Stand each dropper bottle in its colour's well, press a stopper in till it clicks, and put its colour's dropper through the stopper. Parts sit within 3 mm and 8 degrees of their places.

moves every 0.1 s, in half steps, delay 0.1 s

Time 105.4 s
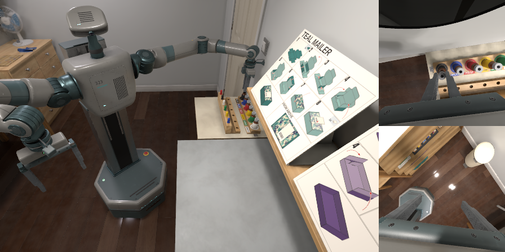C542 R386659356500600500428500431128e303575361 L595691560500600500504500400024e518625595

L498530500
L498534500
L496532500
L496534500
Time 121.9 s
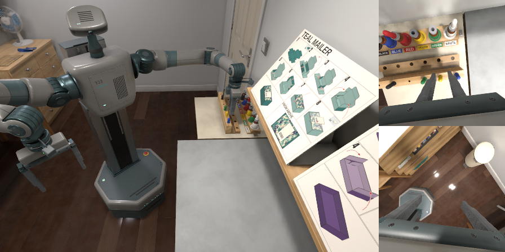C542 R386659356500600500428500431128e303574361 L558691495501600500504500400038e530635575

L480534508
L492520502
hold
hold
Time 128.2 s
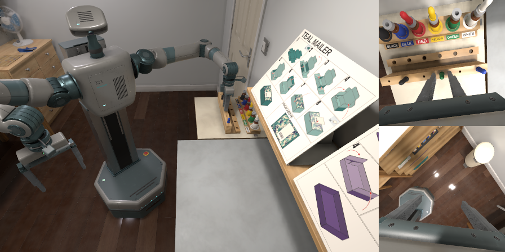C542 R386659356500600500428500431128e303574361 L555696512501600500504500400038e521629590

hold
hold
L498496500500500500474
hold
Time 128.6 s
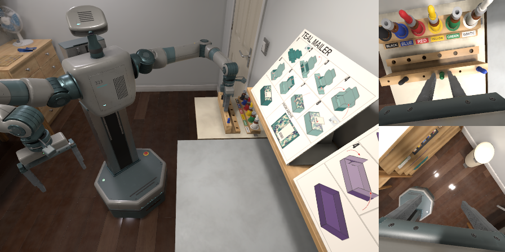C542 R386659356500600500428500431128e303574361 L555696512500600500504500400020e521629590

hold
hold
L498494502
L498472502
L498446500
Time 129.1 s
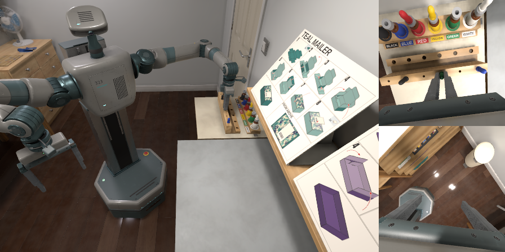C542 R386659356500600500428500431128e303574361 L555695512500600500504500400014e521628590

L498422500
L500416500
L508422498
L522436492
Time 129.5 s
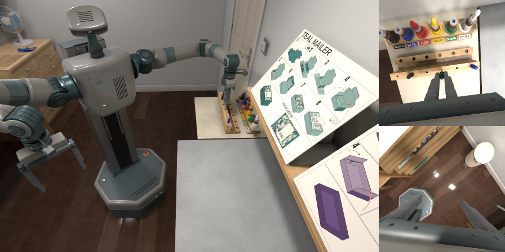C542 R386659356500600500428500431128e303574361 L556681512501600500504500400014e522627589

L548452483
L576466475500500500497e537512440
L600478467
L614484461
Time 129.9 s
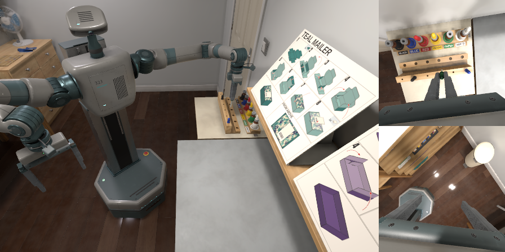C542 R386659356500600500428500431128e303574361 L568674508500600500504500400014e528629580

L620492459
L620496459
L612500463
L596502469
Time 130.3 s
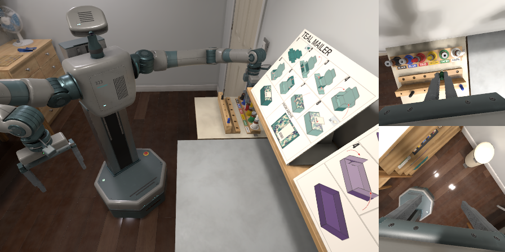C542 R386659356500600500428500431128e303574361 L588673500499600499504500400014e535632562

L564504479
L536504490
hold
hold
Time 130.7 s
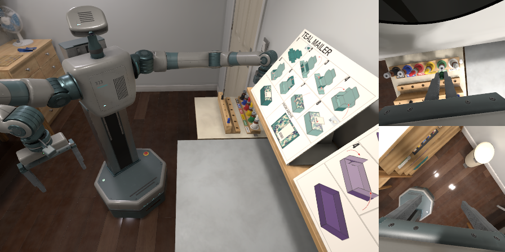C542 R386659356500600500428500431128e302575361 L597674498499600500504500400014e538632553

hold
hold
L498512500
L498526500
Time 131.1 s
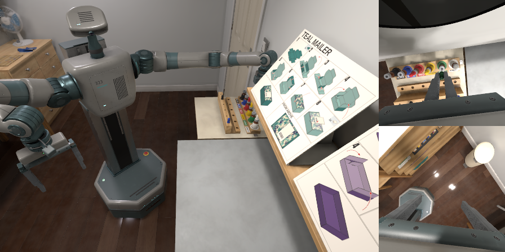C542 R386659356500600500428500431128e302575361 L597675498500600500504500400014e538632554

L498546500
L498560500
L496562500
L496554500
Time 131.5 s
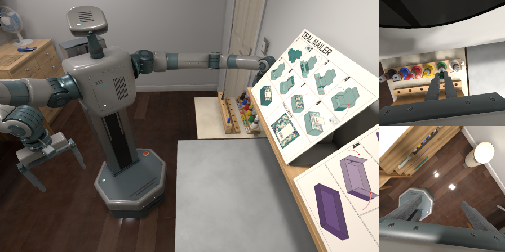C542 R386659356500600500428500431128e302575361 L597685497500600500504500400014e537636555

L498536500
L498522502
L498510502
L498506502
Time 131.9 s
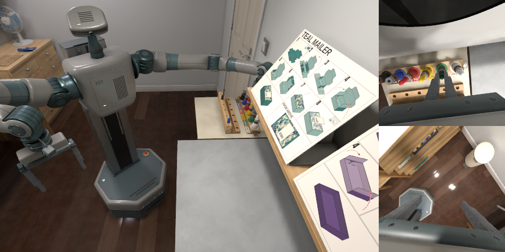C542 R386659356500600500428500431128e302575361 L597690497500600500504500400014e537638556

hold
hold
hold
L498502500500500500524
hold
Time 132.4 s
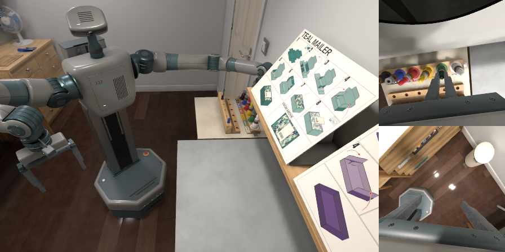C542 R386659356500600500428500431128e302574361 L597690497500600500504500400014e537638556

hold
hold
L496492500
L494466500
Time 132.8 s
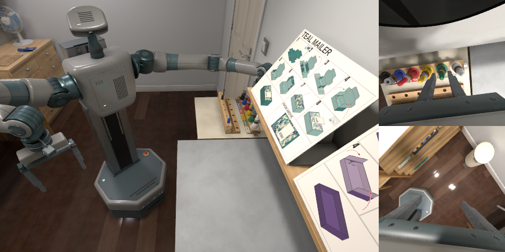C542 R386659356500600500428500431128e302574361 L597691497500600500504500400038e537638556

L488438498
L472426490e504472498
L452436483
L430462473
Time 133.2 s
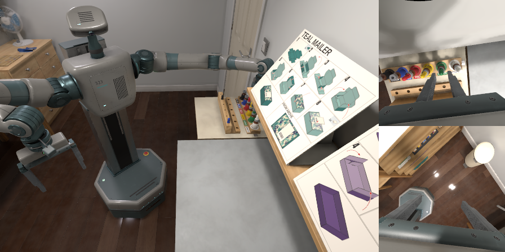C542 R386659356500600500428500431128e302574361 L595681496501600500504500400038e537634557

L412488465
L398512459
L389528457
L387542455
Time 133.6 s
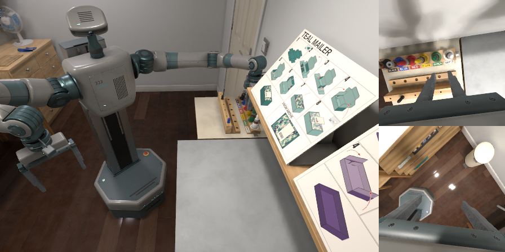C542 R386659356500600500428500431128e302574361 L580680490501600500504500400038e535636560

L391550457
L404556461
L418556469
L444552479
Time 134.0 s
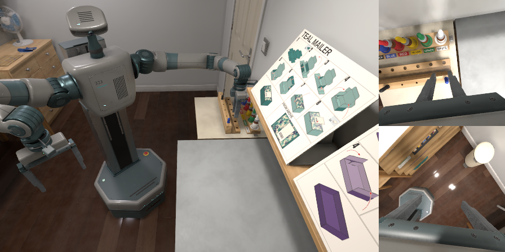C542 R386659356500600500428500431128e303574361 L562689483501600500504500400038e534640562

L470542488e498512500
L490526496
L496512500
hold
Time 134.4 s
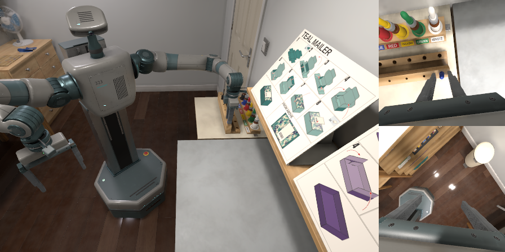C542 R386659356500600500428500431128e303574361 L557696481501600500504500400038e534641562

hold
hold
L498498502500500500474
hold
hold
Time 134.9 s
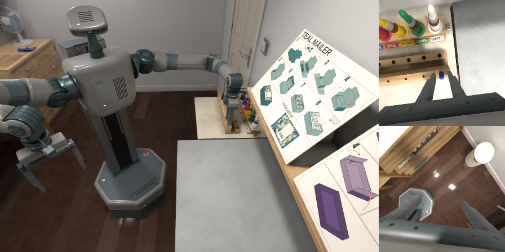C542 R386659356500600500428500431128e302574361 L556696481500600500504500400014e534642562

hold
L498484500
L500460500
L500436500
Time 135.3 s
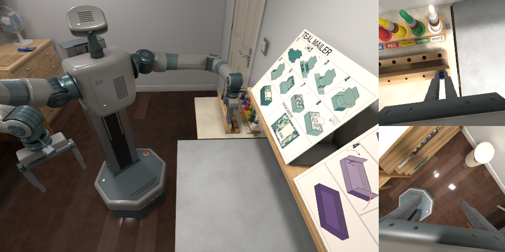C542 R386659356500600500428500431128e302574361 L556694481500600500504500400014e534641562

L498422500
L498422504
L502428508e506470494
L512440524e502464506
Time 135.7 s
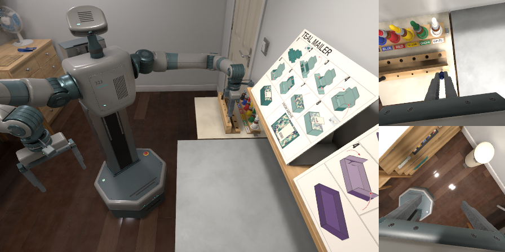C542 R386659356500600500428500431128e302574361 L557681481500600500504500400014e535637560

L527454544e494464528
L539468570e488470540
L551476587
L559484601
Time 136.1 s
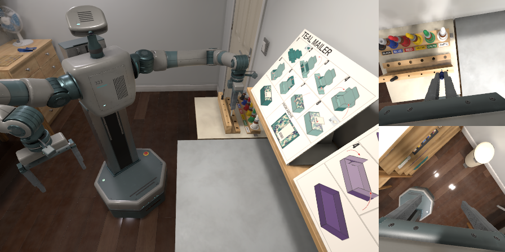C542 R386659356500600500428500431128e302574361 L563674491500600500504500400014e533631567

L565488609
L569494615
L571496619
L571498619
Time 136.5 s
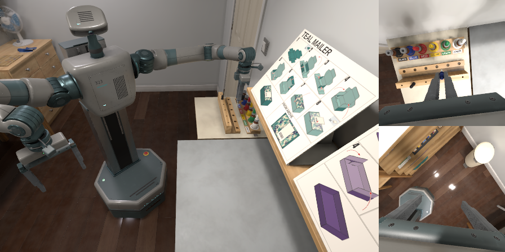C542 R386659356500600500428500431128e302574361 L575673511500600500504500400014e528628578

L571500619
L567500615
L565502609
L557502597
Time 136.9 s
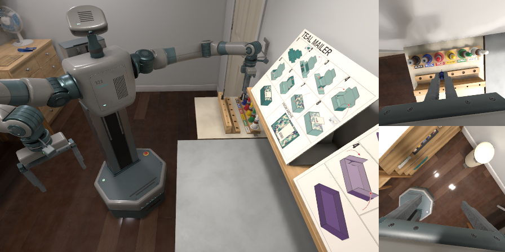C542 R386659356500600500428500431128e303574361 L588673531500600499504499400014e525626585

L551504583
L537502564
L522502538
L510500518
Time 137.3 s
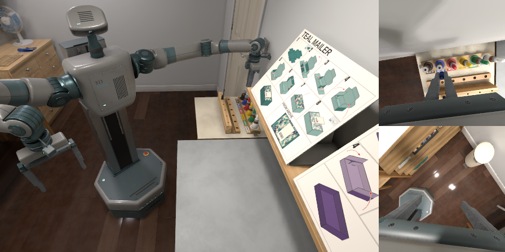C542 R386659356500600500428500431128e303574361 L595674543500600499504499400014e524626586

L502500506
hold
hold
hold
hold
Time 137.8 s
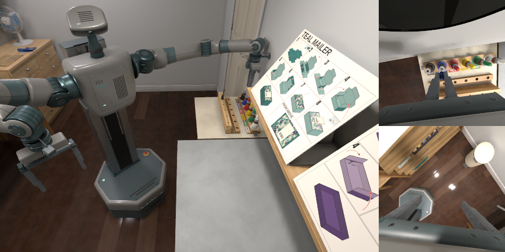C542 R386659356500600500428500431128e303574361 L596675544500600500504500400014e524626586

hold
L496496498
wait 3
L496510500
L496524500
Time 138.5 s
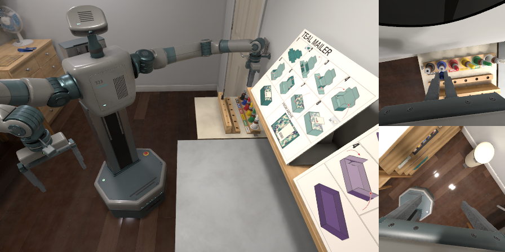C542 R386659356500600500428500431128e303574361 L596675544500600500504500400014e524626586

L496546500
L498558500
L498562502
L498552502
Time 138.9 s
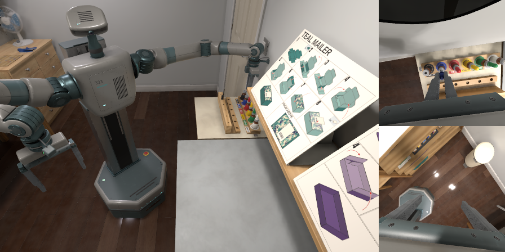C542 R386659356500600500428500431128e303574361 L596685544500600500504500400014e523627587

L498536500
L498520500
L498510500
L496506502
